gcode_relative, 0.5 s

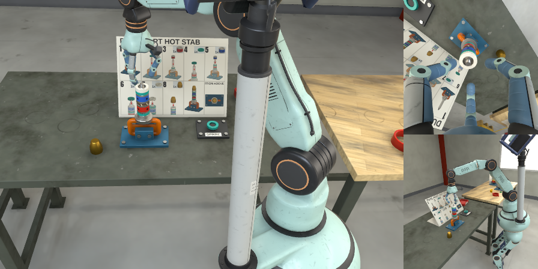R 515 200 268, 0 0 -100, 21 98 0, 58, tips 0 -37 147, 32 19 147, -32 19 147. Base. Camera -403 528 849, 65 -40 -65, -49 -87 6

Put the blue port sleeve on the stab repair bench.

G91 G1 X0.8 Y-4.2 Z-70.2 A0.0 B0.0 C0.0 S58.4
